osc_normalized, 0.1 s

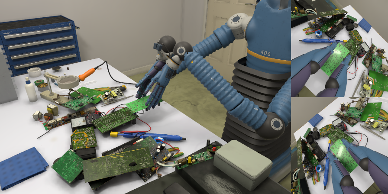R 802 -79 181, 32 77 -55, 47 -64 -61, 32, tips 62 120 84, 27 161 111, 4 173 117, -18 164 111. L 803 -179 186, 33 -81 -49, -47 -59 66, 32, tips 62 -120 84, 27 -161 111, 4 -172 118, -18 -162 112. Camera 1350 684 666, -47 -74 -48, -84 55 -3

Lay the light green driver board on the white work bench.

[-0.116, -0.040, -0.014, -0.048, 0.005, -0.001, 0.47, 0.000, 0.000, 0.000, 0.000, 0.000, 0.000, 0.000, 0.000, 0.000, 0.000, 0.000, 0.000, -0.123, -0.036, -0.002, -0.042, -0.002, -0.011, 0.48, 0.000, 0.000, 0.000, 0.000, 0.000, 0.000, 0.000, 0.000, 0.000, 0.000, 0.000, 0.000]
